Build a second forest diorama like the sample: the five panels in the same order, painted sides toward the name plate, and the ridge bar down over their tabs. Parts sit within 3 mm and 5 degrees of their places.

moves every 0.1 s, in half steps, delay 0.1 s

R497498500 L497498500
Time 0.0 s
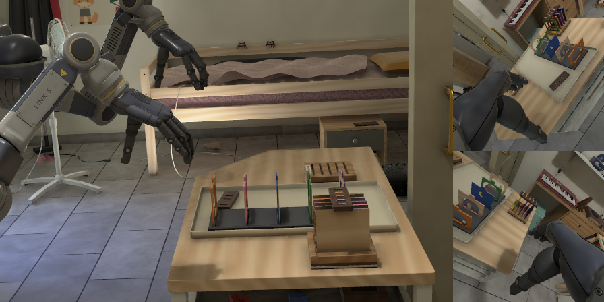C516 R463599587503600508600497496096t515488623i521606624m504606625r487607622l472604602e394598538 L465588708500600500410500544096t515512623i521394624m504394625r487393622l472396602e409603735

hold
Li501500500r500511501l500502501
Li502500500m501500500r500542494l502524507
Li502500500m502500500r502563467l506554496
Lr503550448l507560468
Ll505537455
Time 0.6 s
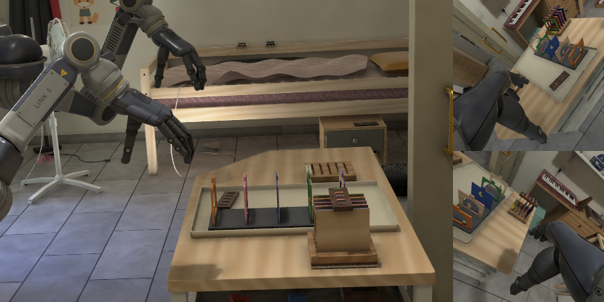C516 R463599587503600508600497496096t515488623i521606624m504606625r487607622l472604602e394598538 L465588708500600500410500544096t515512623i523395624m505394625r489451601l476439605e409603735

Ll501510466
Ll500500486
Lr500499495l500499494
hold
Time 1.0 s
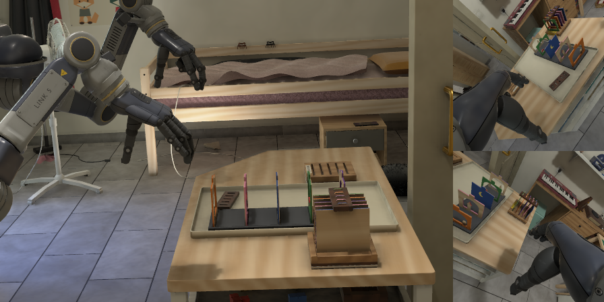C516 R463599587503600508600497496096t515488623i521606624m504606625r487607622l472604602e394598538 L465588708500600500410500544096t515512623i523394624m506394625r490461570l478462563e409603735

Ri501500500r500489501l500498501 Lr500500498
Ri502500500m501500500r500458494l502476507 Lr500500499
Ri502500500m502500500r502437467l506446496
Rm502500500r503451448l507440468
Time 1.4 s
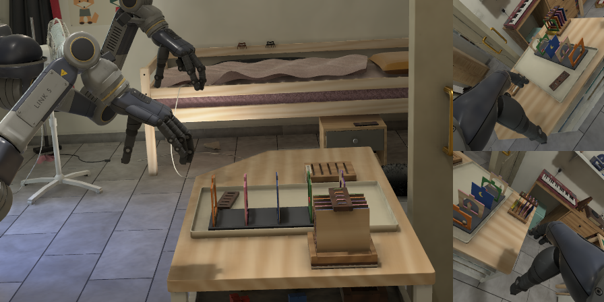C516 R463599587503600508600497496096t515488623i522605624m504606625r487589622l472597606e394598538 L465588708500600500410500544096t515512623i523394624m506394625r490460567l479461560e409603735

Rl505463455
Rl501490466
Rl500500486
Rr500500495l500501494
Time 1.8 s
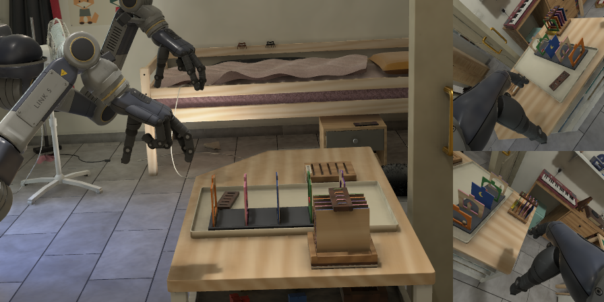C516 R463599587503600508600497496096t515488623i523606624m506606625r490540571l479538566e394598538 L465588708500600500410500544096t515512623i523394624m506394625r490460566l479461560e409603735

R496494498 L496494498
R496484498e500486500 L496482498e502484499
R497468500e500470500 L497468500e500470500
R497456500e501458502 L497456500e503458500
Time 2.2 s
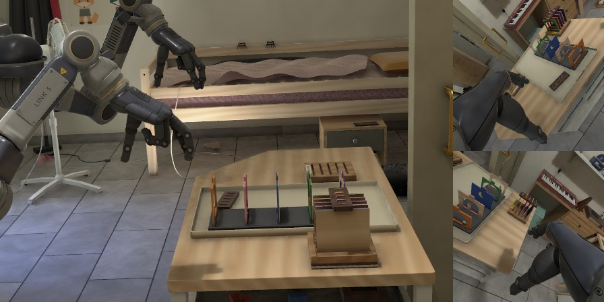C516 R463597587503600508600497496096t515488623i523606624m506606625r490540566l479539560e394596538 L465586708499600500410500544096t515512623i523394624m506394625r490460566l479461560e409601735

R497450500e502454503 L496450498e506454501
R497452500e501456502 L496452498e504454499
R496456498e500458500 L497456500e502458499
R496456498e500458500 L497456500e500458500
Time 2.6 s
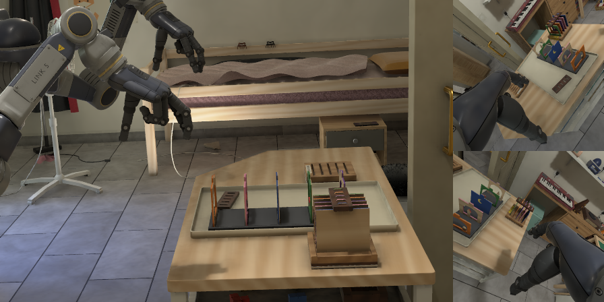C516 R463586587503600508600497496096t515488623i523606624m506606625r490540566l479539560e394584539 L465575708500600500410500544096t515512623i523394624m506394625r490460566l479461560e409589736

R497456500e501458502 L496456498e500458500
R497460500e500460500 L496460498e500460500
R497462500e500462500 L497462500e502464499
R496462498e500464500 L497462500e502464499
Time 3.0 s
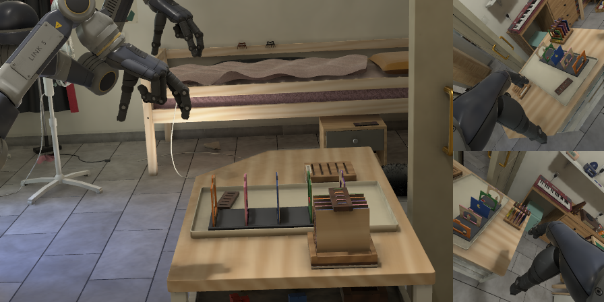C516 R463577587503600508600497496096t515488623i523606624m506606625r490540566l479539560e394575539 L465565708500600500410500544096t515512623i523394624m506394625r490460566l479461560e409580736

R498468497e497468500 L497468500e499470498
R499484498e497480500 L496482498e496482498
R497496500
hold
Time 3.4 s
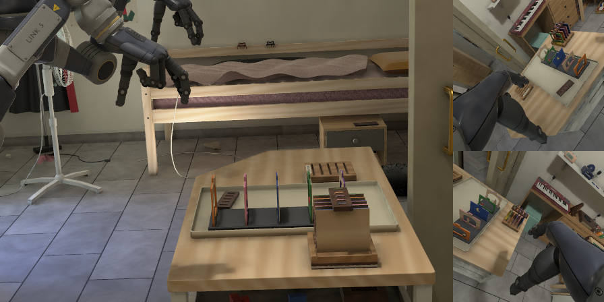C516 R463572587503600508600497496096t515488623i523606624m506606625r490540566l479539560e394570538 L465560708500600500410500544096t515512623i523394624m506394625r490460566l479461560e408575735

hold
hold
hold
B500502500
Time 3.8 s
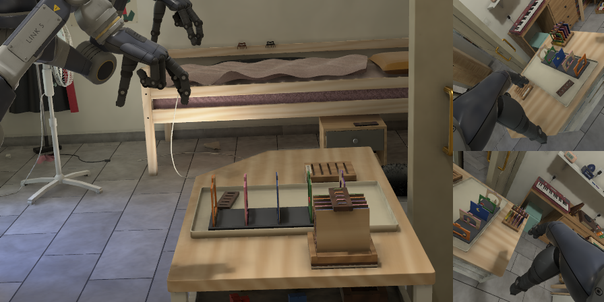C516 R463572587503600508600497496096t515488623i523606624m506606625r490540566l479539560e394570538 L465560708500600500410500544096t515512623i523394624m506394625r490460566l479461560e409575735

B501507501
B502515503
B503522504
B504529505
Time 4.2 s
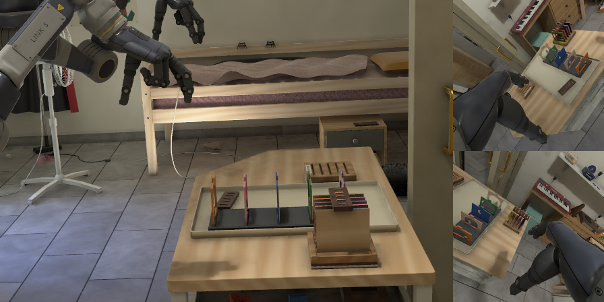C516 R466572592503600508600497496096t515488623i523606624m506606625r490540566l479539560e398570544 L467560713500600500410500544096t515512623i523394624m506394625r490460566l479461560e411575741

B505535507
B506540508
B506545509
B506550509
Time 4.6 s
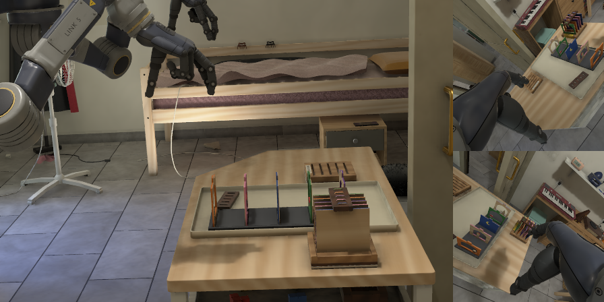C516 R476572608503600508600497498096t515488623i523606624m506606625r490540566l479539560e406570555 L475560728500600500409500542096t515512623i523394624m506394625r490460566l479461560e416575752

B507554510
B508556510
B508558511
B508559511
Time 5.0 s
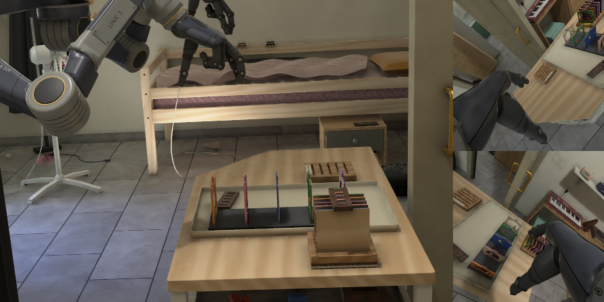C516 R490572633503600508600497501096t515488623i523606624m506606625r490540566l479539560e422570577 L485560753500600500408500539096t515512623i523394624m506394625r490460566l479461560e426575775

B508560511
B507559511
B507557511
B507554510
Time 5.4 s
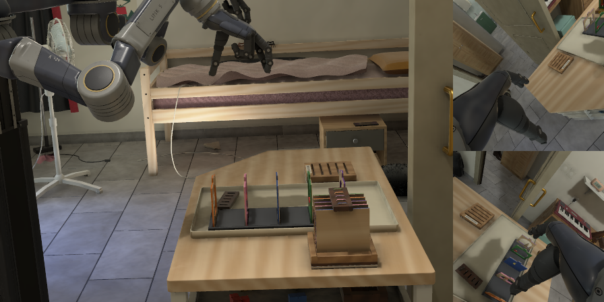C516 R505572661502600508600497505096t515488623i523606624m506606625r490540566l479539560e439570603 L496560781499600500407500536096t515512623i523394624m506394625r490460566l479461560e436575800

B507551510
B507548509
B506543508
B505537507
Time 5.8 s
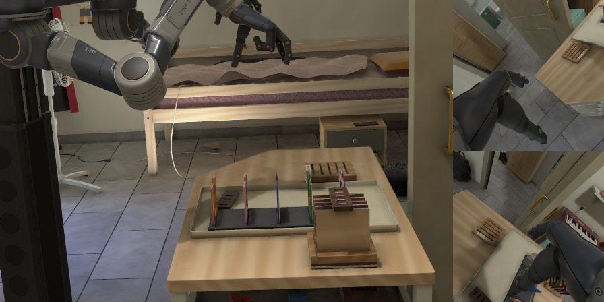C516 R517572684502600508600497508096t515488623i523606624m506606625r490540566l479539560e452570625 L504560805500600500406500533096t515512623i523394624m506394625r490460566l479461560e444575823

B504531506
B504525504
B503518503
B501510502
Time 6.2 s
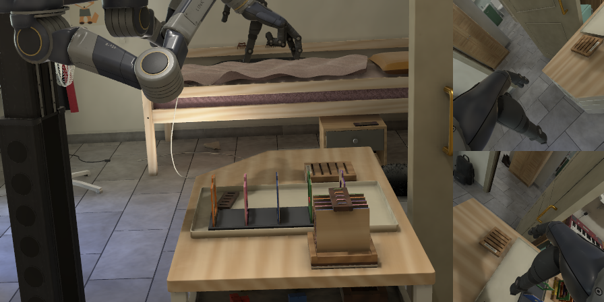C516 R523572698502600508600497510096t515488623i523606624m506606625r490540566l479539560e461570639 L509560818500600500405500532096t515512623i523394624m506394625r490460566l479461560e448575837

hold
hold
hold
hold
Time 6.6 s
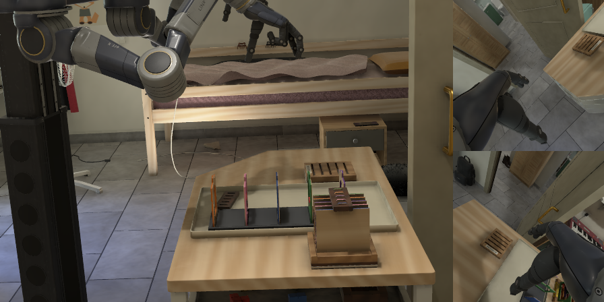C516 R524572699502600508599497510096t515488623i523606624m506606625r490540566l479539560e462570642 L509560819500600500405500531096t515512623i523394624m506394625r490460566l479461560e449575839

hold
hold
hold
hold
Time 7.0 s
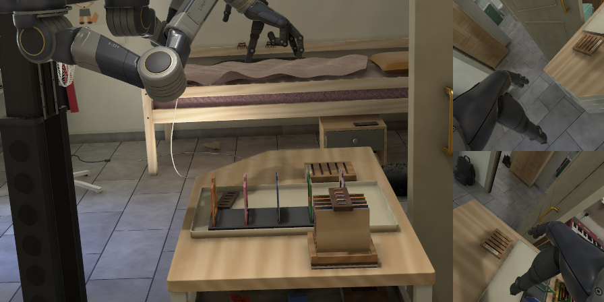C516 R524572700502600508599497510096t515488623i523606624m506606625r490540566l479539560e462570642 L509560820499600500405500531096t515512623i523394624m506394625r490460566l479461560e449575839

R495500494t500501500i500498501m500499500 L497498492t500499500i500502500m500501500
R493504475500498497500t500509501i500488501m500491500 L502506473t500491501i500512501m500509500e491496505
R488510453501496492500t500512501i500486501m500488500 L506516449498500501500t500488501i501515501m500512500e479490509
R486514437501492482500t500514501i501489500m500488500 L507522425496498501500t500486501i501513500m500512500e490496503
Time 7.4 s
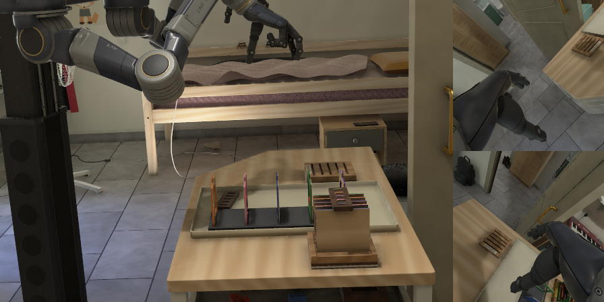C516 R523573695505600508599495511085t515496624i523594626m506598625r490540566l479539560e459573638 L510562814499600499405499531085t515504624i523406625m506402625r490460566l479461560e447574840

R484516428502486473500t500511500i501490500m500488500 L509526409491496502500t500489500i500512500m500512500e500500500
R482518425503484472500t500511500i500489500m500488500 L512530402487496503500t500488500i500512500m500512500e509502498
R482518425505486471500t500513500i500489500m500488500 L513532403485496504500t500487500i500513500m500512500e525512490
R480518426504486469500t500512500i500489500m500488500 L514534402482496504500t500488500i500510500m501512500e536520481
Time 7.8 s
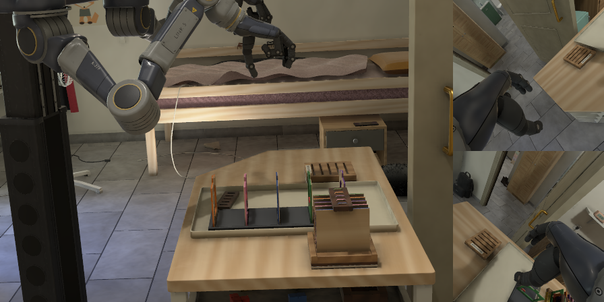C516 R521576681522597511595476520060t515509624i524583626m506585625r490540566l479539560e448584629 L512568796497600493404499529059t515491624i524420625m506415625r490460566l479461560e447574840

R482520425505484471500t500510500i500495500m500489500 L514532402482494504500t500490500i500505500m501510500
R482520425508484471500t500502500i500495500m500495500 L512532402482494504500t500498500i500503500m500505500
R483520424509484470500t500502500m500497500 L512532402484494502500t500497500m500503500
R483520424509484470500t500502499i500497499m500498499 L514532402484494502500i500503500m500502500
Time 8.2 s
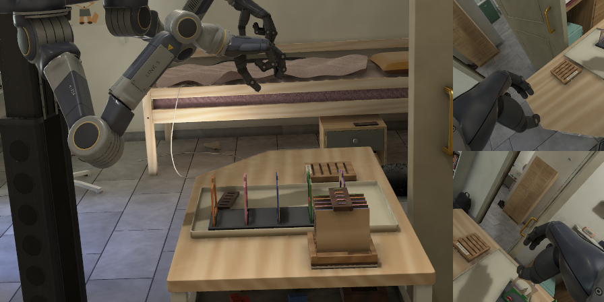C516 R518581663544587521582451530040t515519625i524574626m506573625r490540566l479539560e422604626 L516577770494597478403499524039t515481625i524428625m506426625r490460566l479461560e459580834

R482520422509486470500t501514497i499492498m500492498r500501498l500500498 L514532402484494502500t501487498i499507499m500507498r500499498l500500498e542522467
R483520424509486470500t500503500i500498500m500498500r500501500l500500499 L513534403484494502500t500499500i500499500m500501500r500499500l501500500e538522465
R486520424510484471500t501510498i499495499m500496499r500500498l500500498 L513532403482494504500r500500501e539530456
R485520426510486474500t499494501i500504501m500504501r500500501l500500501 L513532403482496504500m500497501l500500501e541538445
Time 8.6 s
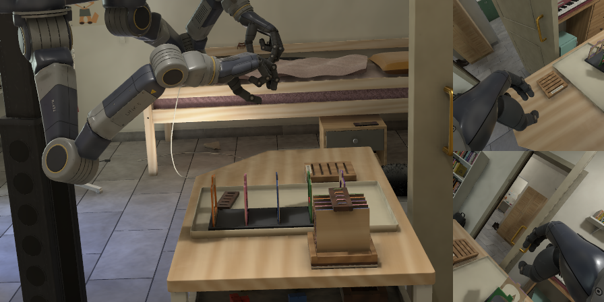C516 R515585646560573534565431534027t516527623i523569625m506569624r490541565l478539558e410613631 L520584748492594466402499520033t515477624i524429625m507429625r490460566l479461560e468586825

R485518430508488478500 L514534402483496501500i500499500
R488514443506492488500 L513534403483494501500
R491510459502496496500 L513532403484492502500
R494504479 L513532403483494501500e525524445
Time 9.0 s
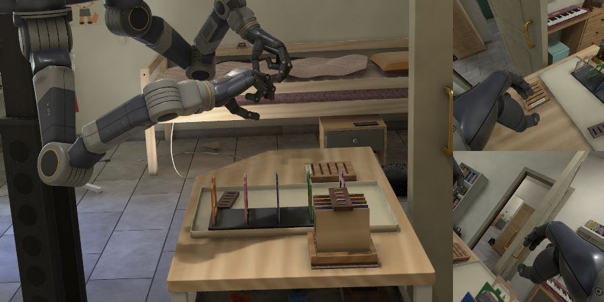C516 R513588633565564541555423534035t515521624i523572625m506572625r490541566l478539560e408614632 L523592725492588454401499516036t515479624i524428625m506428625r490460566l479461560e476593812

R498500494500500500500 L511534404483494501500e519524447
L512534406483494501500e517524444
L514534405483494501500e515524442
L514534405483494501500e513522439
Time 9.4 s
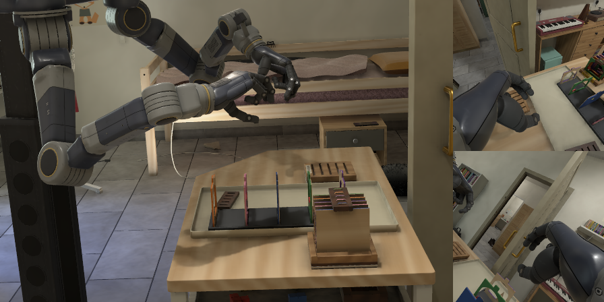C516 R513589632565564541555423534036t515521624i523572625m506572625r490541566l478539560e409613631 L527600703493581442401499512036t515479624i524428625m506428625r490460566l479461560e480598799

L514534405483494501500e510520439
L514534405483494501500e509518437
R497498502 L514534405483494501500e506516437
L517532405483492498500e505512435
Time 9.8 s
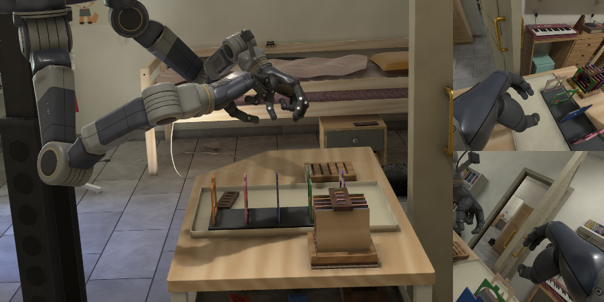C516 R513589632565564541555423534036t515521624i523572625m506572625r490541566l478539560e409613631 L529606683493575434400499509036t515479624i524428625m506428625r490460566l479461560e482601789

L515534406484492500500e506508434
L513538413487496500500e506502437
L513538426492496499500e504500443
L512536450e499500457
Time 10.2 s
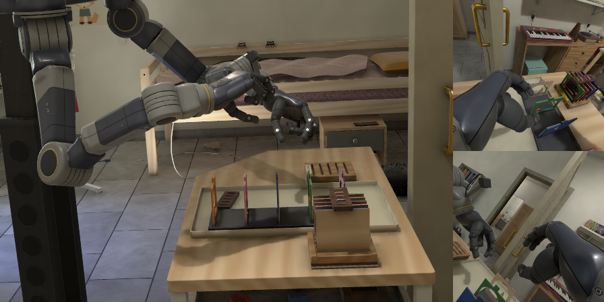C516 R513589632565564541555423534036t515521624i523572625m506572625r490541566l478539560e408613631 L533616660496567426400500505036t515479624i524428625m506428625r490460566l479461560e483603771

L508532471e497502474
L505518491
L501504502
hold
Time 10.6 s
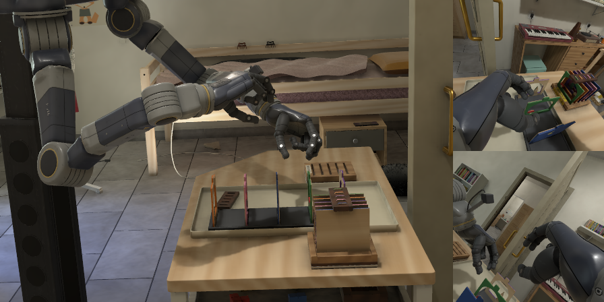C516 R513589632565564541555423534036t515521624i523572625m506572625r490541566l478539560e408613632 L534621655497567426400500504036t515479624i524428625m506428625r490460566l479461560e483603768

hold
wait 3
R498498504 L499496506
hold
hold
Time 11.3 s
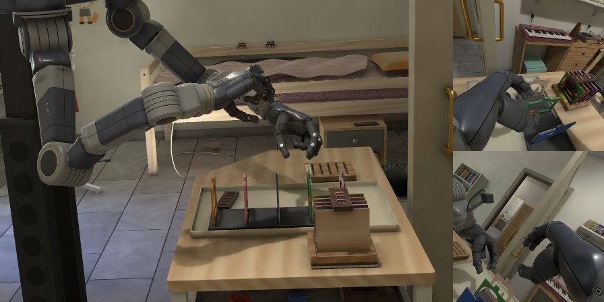C516 R513589632565564541555423534036t515521624i523572625m506572625r490541566l478539560e408613632 L534620656497567426400500504036t515479624i524428625m506428625r490460566l479461560e483603768

hold
L518522496t500495500i500504500m500504500
L533546490499500498500t500494500m500505500
L522544483i500504500m500505500
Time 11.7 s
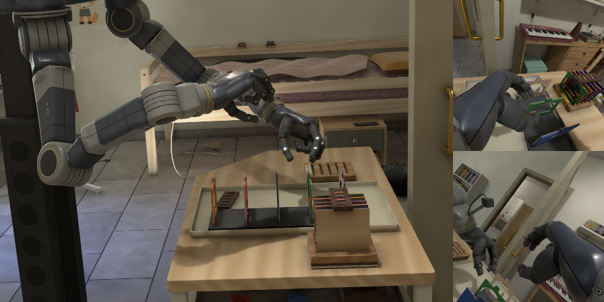C516 R513588632565564541555423534036t515521624i523572625m506572625r490541566l478539560e408613632 L537624655497567426400500504031t515476625i524430625m506430625r490460566l479461560e483603767

L505534478497498500500t500495500i500504500m500505500
L497524480t500496500i500504500m500505500
L496516488t500496500i500505500m500505500
L498506494t500496500i500505500m500505500
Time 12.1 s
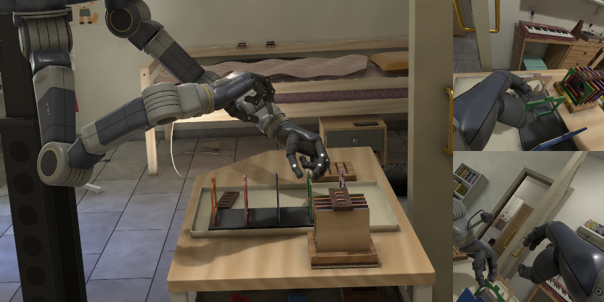C516 R513589632565564541555423534036t515521624i523572625m506572625r490541566l478539560e408613632 L538632650498566425400500503018t515470625i524436625m506437625r490460566l479461560e482604762

R498498504 Lt500495500i500505500m500505500
Lt500495500i500505500m500505500
Lt500495500i500505500m500505500
L498498504t500495500i500505500m500505500
